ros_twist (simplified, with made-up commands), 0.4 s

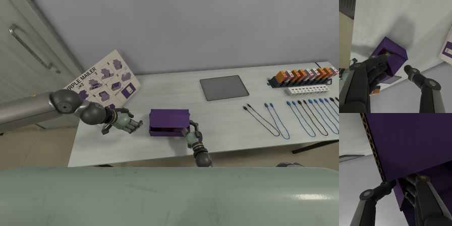R 460 -101 113, 96 26 -11, -24 96 16, 0, tips 0 -6 141, 23 8 146, 0 8 145, -23 8 145. L 416 178 209, 33 -34 -88, 81 58 8, 38, tips 0 29 145, 23 -28 147, 0 -27 147, -23 -28 146. Base. Head 0 60. Camera 119 1 801, 50 0 -87, 0 -100 0

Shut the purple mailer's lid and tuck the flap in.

right_twist: {linear: {x: 0.000, y: 0.000, z: 0.000}, angular: {x: 0.00, y: 0.00, z: 0.00}}
right_gripper: {position: 0.000}
right_thumb: {thumb_x: 0.000, thumb_y: 0.000, thumb_z: 0.003}
right_index: {index_x: 0.000, index_y: 0.000, index_z: 0.000}
right_middle: {middle_x: 0.000, middle_y: 0.000, middle_z: 0.000}
right_ring: {ring_x: 0.000, ring_y: 0.000, ring_z: 0.000}
left_twist: {linear: {x: 0.051, y: -0.153, z: 0.073}, angular: {x: 0.46, y: 0.13, z: -0.98}}
left_gripper: {position: 0.044}
left_thumb: {thumb_x: 0.000, thumb_y: 0.006, thumb_z: 0.000}
left_index: {index_x: 0.000, index_y: -0.006, index_z: 0.000}
left_middle: {middle_x: 0.000, middle_y: -0.008, middle_z: 0.002}
left_ring: {ring_x: 0.000, ring_y: -0.004, ring_z: 0.003}
cmd_vel: {linear: {x: 0.000, y: 0.000}, angular: {z: 0.000}}
head: {pan: 0.00, tilt: 0.00}
